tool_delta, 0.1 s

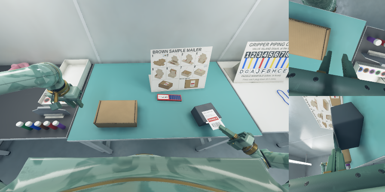R 424 589 197, -70 0 71, 0 100 0, 0. L -335 468 271, 1 100 0, -100 1 -2, 28. Base. Head 0 55. Camera 668, 0 82 57, 100 0 0

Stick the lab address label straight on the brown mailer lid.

R486489475500500500501 L501500499500500500500 B500500500 E500500
